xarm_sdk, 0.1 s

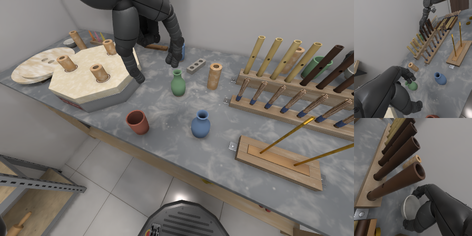R 702 -489 57, 19 -18 -97, 70 71 0, 60, tips 16 10 125, 24 85 126, 7 85 125, -9 41 57, -21 40 52. L 446 98 219, 0 1 -100, -77 64 0, 55, tips 15 -11 124, 24 -81 125, 6 -82 125, -10 -40 66, -21 -39 59. Base. Camera 254 15 356, 54 16 -83, 18 -98 -7
right.set_servo_cartesian([702.2, -488.8, 56.8, 179.8, 14.9, 135.3])
right.set_gripper_position(527)
right.move_thumb(15.5, 10.2, 124.5)
right.move_index(23.7, 84.6, 125.6)
right.move_middle(6.5, 84.9, 125.4)
right.move_ring(-9.4, 40.6, 57.3)
right.move_little(-21.2, 39.9, 52.3)
left.set_servo_cartesian([445.7, 97.8, 219.3, 179.8, 0.6, -129.8])
left.set_gripper_position(488)
left.move_thumb(15.0, -11.4, 124.3)
left.move_index(24.1, -81.5, 125.3)
left.move_middle(6.3, -81.6, 125.3)
left.move_ring(-9.8, -39.9, 65.6)
left.move_little(-21.4, -39.4, 59.2)
base.move(0.0, 0.0, 0.0)

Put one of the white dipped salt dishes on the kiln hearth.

right.set_servo_cartesian([702.4, -462.5, 102.1, 179.8, 14.9, 135.4])
right.set_gripper_position(394)
right.move_thumb(15.3, 21.4, 124.2)
right.move_index(23.5, 78.2, 125.5)
right.move_middle(6.5, 78.8, 124.5)
right.move_ring(-10.4, 41.6, 56.3)
right.move_little(-21.2, 40.9, 51.3)
left.set_servo_cartesian([445.6, 98.0, 219.3, 179.8, 0.5, -129.8])
left.move_thumb(15.0, -11.5, 124.3)
left.move_index(24.1, -80.8, 125.3)
left.move_middle(6.3, -81.2, 125.3)
left.move_ring(-9.9, -40.1, 65.2)
left.move_little(-21.2, -39.4, 59.4)
